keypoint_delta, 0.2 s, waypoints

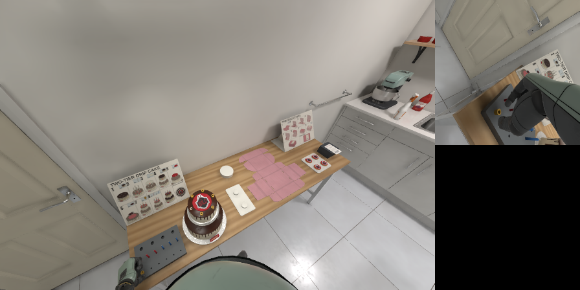R -378 972 152, 24 94 24, -69 0 72, 14, tips 20 33 149, 20 80 150, 8 52 89, -13 49 80. Base. Head 13 42. Camera 1816, 0 67 74, 100 0 0

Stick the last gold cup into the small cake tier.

R500510500496500504504500496t500505500i501495500m500500500r500500500 B500500500 E500500
